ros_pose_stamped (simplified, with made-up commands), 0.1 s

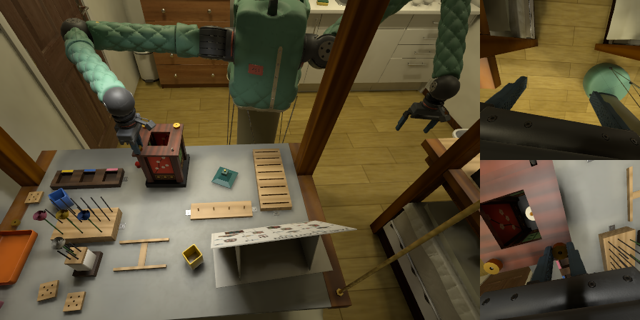R 570 -447 237, 0 0 -100, 100 9 0, 24. L 289 658 205, 0 0 -100, 0 -100 0, 110. Base. Camera 1149 -37 937, -63 -3 -78, -10 99 3
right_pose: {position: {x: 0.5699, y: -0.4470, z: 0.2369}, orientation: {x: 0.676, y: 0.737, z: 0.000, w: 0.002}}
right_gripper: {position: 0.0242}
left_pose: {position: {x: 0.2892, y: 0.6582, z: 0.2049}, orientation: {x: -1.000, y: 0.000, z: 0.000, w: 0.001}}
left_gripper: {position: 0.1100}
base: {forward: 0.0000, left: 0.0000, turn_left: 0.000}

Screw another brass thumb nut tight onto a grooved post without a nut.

right_pose: {position: {x: 0.5697, y: -0.4472, z: 0.2366}, orientation: {x: 0.827, y: 0.563, z: -0.001, w: 0.002}}
right_gripper: {position: 0.0102}
left_pose: {position: {x: 0.2891, y: 0.6580, z: 0.2051}, orientation: {x: -1.000, y: 0.000, z: 0.000, w: 0.001}}
base: {forward: 0.0000, left: 0.0002, turn_left: 0.000}
